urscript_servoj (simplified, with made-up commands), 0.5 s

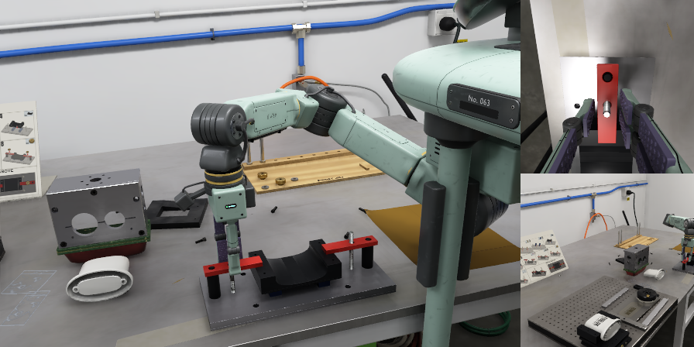R joints -28 112 -76 105 -65 96 47, 263 452 87, 0 0 -100, 100 -1 0, 31. Torso joints 615. Base. Camera -461 563 516, 91 -22 -35, -25 -97 -6
servoj([-0.4865, 1.9543, -1.3326, 1.8309, -1.1343, 1.6831, 0.8242])
rq_move(189)
set_torso([0.615])
set_base([0.000, 0.000, 0.0000])

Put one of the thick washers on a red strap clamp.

servoj([-0.4853, 1.9713, -1.3138, 1.8121, -1.1147, 1.7018, 0.8195])
rq_move(179)
set_base([0.000, 0.000, 0.0003])
